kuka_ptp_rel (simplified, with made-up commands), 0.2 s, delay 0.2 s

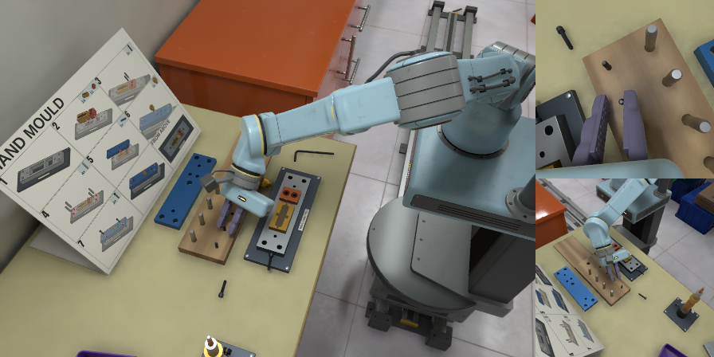R joints -66 61 -49 100 95 71 41, 530 438 779, 18 68 -71, 97 -26 0, 16. Torso joints 429. Camera 289 852 1520, 21 -58 -79, -95 -33 -1

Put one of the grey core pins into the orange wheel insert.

GRIP(0.5)
